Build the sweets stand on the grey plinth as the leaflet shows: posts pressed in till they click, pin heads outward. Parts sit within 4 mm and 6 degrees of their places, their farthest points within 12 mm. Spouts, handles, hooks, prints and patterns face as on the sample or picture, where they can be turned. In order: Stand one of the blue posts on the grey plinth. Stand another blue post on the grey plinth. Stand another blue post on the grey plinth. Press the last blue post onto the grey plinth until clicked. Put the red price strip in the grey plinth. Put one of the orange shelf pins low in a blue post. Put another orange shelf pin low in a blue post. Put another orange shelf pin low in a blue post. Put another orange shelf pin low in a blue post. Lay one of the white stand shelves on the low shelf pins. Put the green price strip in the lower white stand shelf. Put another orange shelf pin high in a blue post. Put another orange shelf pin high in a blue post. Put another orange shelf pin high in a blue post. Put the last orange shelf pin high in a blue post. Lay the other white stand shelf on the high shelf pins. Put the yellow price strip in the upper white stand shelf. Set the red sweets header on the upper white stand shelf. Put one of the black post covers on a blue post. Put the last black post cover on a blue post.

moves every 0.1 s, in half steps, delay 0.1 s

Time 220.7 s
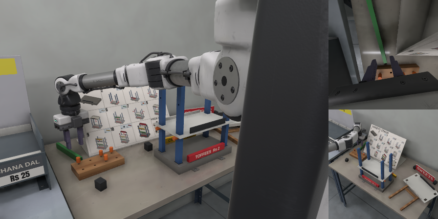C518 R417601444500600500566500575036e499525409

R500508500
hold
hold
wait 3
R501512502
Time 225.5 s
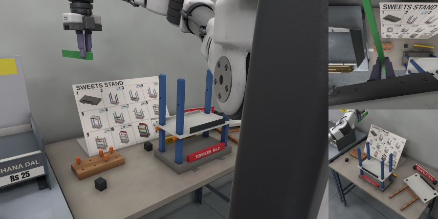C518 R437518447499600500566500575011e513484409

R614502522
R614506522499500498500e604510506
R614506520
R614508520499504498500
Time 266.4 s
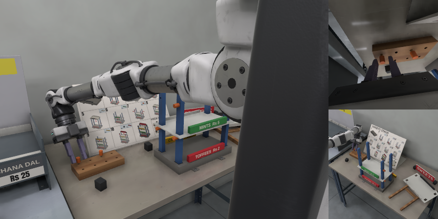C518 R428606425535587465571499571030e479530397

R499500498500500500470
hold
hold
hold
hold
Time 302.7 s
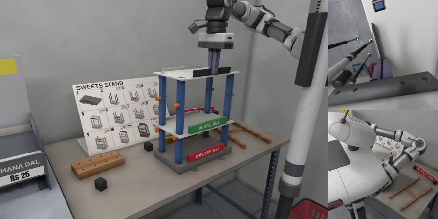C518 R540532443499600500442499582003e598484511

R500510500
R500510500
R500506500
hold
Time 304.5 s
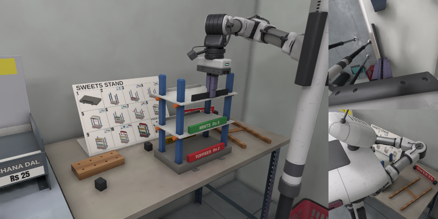C518 R540551443499600501442499582003e596493513

hold
hold
R500502500498500501519
hold
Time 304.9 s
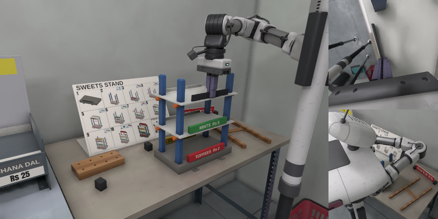C518 R540551443499600501442499582003e596493513

hold
hold
hold
hold
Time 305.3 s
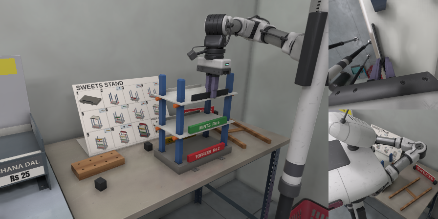C518 R540552443499600500442499582019e596493513

R500494500
R500476500
R497454503500500500505
R490432509499502498500
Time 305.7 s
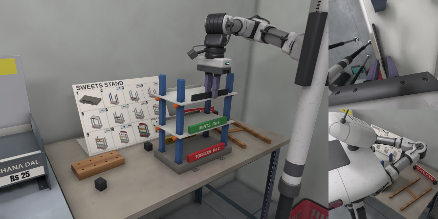C518 R540550443499600500442499582022e597493513

R479422520497502497500
R458424537493504496500
R442434552493504496500
R430450563492506494500
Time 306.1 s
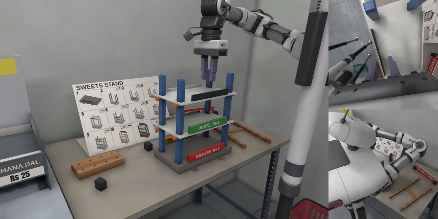C518 R536535447500600497443502582027e598488512

R425466567492506494500
R419486568490506494500
R417504569493504496500
R418528564493504496500
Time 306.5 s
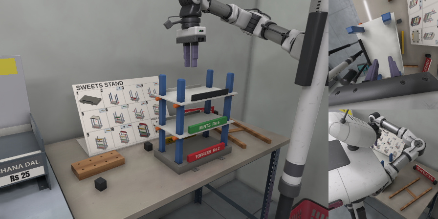C518 R521527460504599491447510584027e594488511

R425550558493506496500
R435572551495506495500
R446586544495506495500
R458596537495504497500
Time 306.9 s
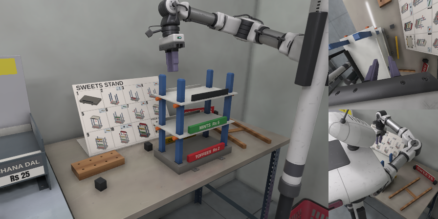C518 R506536473507599485451517585027e586495509

R470602535495504497500
R488606532498504499500
R503606532
R521604531500502500500e528558519
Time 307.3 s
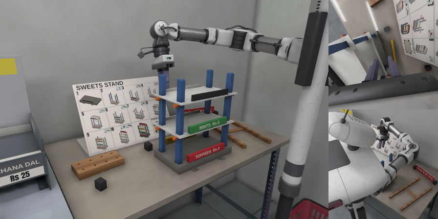C518 R500556480510598481454521586027e582506509

R533600528e535558521
R543600527
R546596524
R547598520
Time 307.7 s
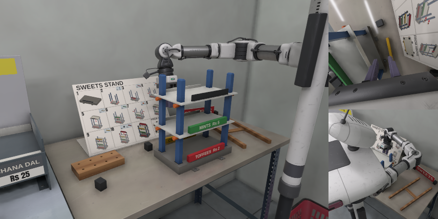C518 R506577486510598481454521586027e589517513

R542596515
R528586511
R516568506
R507548502
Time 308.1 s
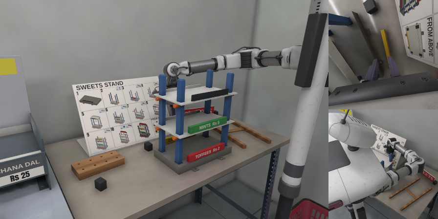C518 R514596489510598481454521586027e596526516

R502532501
R501518502
hold
hold
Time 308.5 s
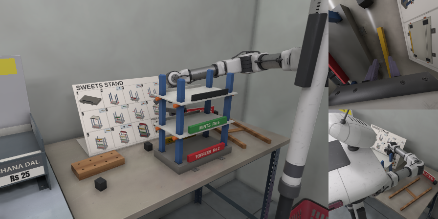C518 R515604490510598481454521586027e597530515

hold
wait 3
R500512500
R499526502500498500500
R499536502
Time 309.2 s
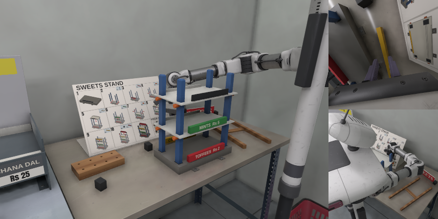C518 R515605490510598481454521586027e597530515

R498536501
R500532500
R500524500
R500516500
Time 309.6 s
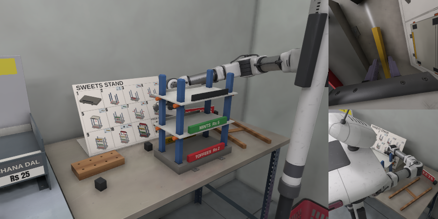C518 R515612490510598481453521586027e596534514

R500512500
hold
hold
R500500500
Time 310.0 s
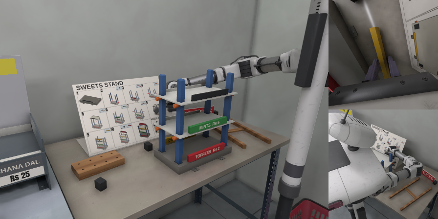C518 R515614490510598481453521586027e596535514

R500500500502500499473
hold
hold
hold
hold
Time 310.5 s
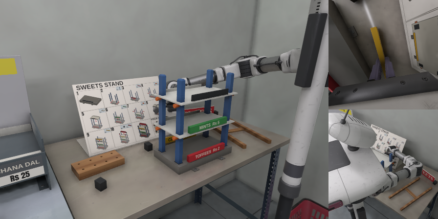C518 R515614490510598482453520586012e595535514

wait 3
R500480500
R501456502
R499426504501500502500
R498408509
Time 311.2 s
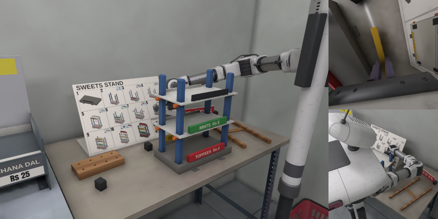C518 R515612490510598482454520586011e596533514

R498394515501498502500
R495386520502498501500
R496382524502498501500e508446506
R496382522502498501500
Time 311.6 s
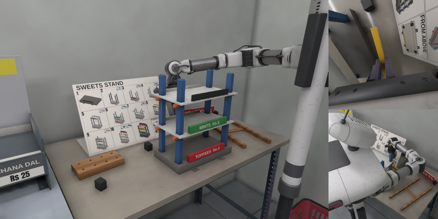C518 R515590493508598483452519586011e598522517

R497384518505496503500
R496384509505496503500
R499384496505496503500
R501386481
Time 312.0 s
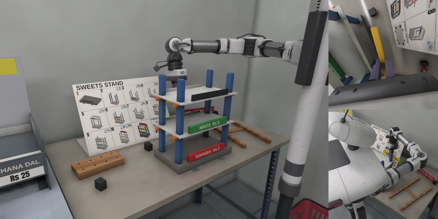C518 R514566497507599486450515585011e599510517

R506390461502498501500
R508396446505498503500
R515404434505496503500
R518412424503496503500
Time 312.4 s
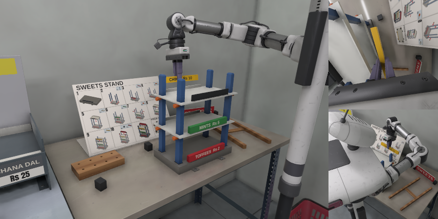C518 R515543490505599489449512585011e598498515

R523418419503498503500
R528424415505498503500
R536430413504498501500
R542438412502496501500
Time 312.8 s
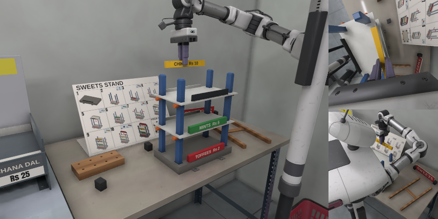C518 R519526474503600493447508584011e598487512

R549448409502496501500
R555464408505496503500
R559498413505498503500
R557536422503498503500
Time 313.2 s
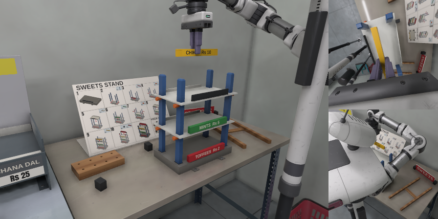C518 R527516458502600495445505583011e598478509

R543576445502498501500e495518505
R528598465502498501500e491534511
R514598482
R507582490501498502500
